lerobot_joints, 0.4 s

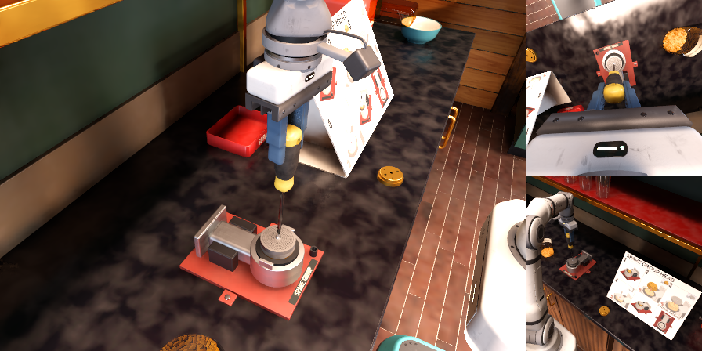R joints -30 13 96 0 71 40, 485 245 1192, 0 0 -100, 17 98 0, 31. Torso joints 547. Base. Camera 319 640 1506, 34 -68 -65, -88 -47 2
{"j1.pos": -29.9, "j2.pos": 13.1, "j3.pos": 95.6, "j4.pos": 0.1, "j5.pos": 71.2, "j6.pos": 39.9, "grip.pos": 28, "t1.pos": 547.4, "forward.pos": 0.0, "left.pos": 0.0, "turn_left.pos": 0.0}

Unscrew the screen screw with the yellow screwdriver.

{"j1.pos": -29.4, "j2.pos": 12.3, "j3.pos": 96.9, "j4.pos": 0.6, "j5.pos": 69.5, "j6.pos": 92.5, "grip.pos": 0, "t1.pos": 547.5, "forward.pos": -0.2, "left.pos": 0.0, "turn_left.pos": 0.0}
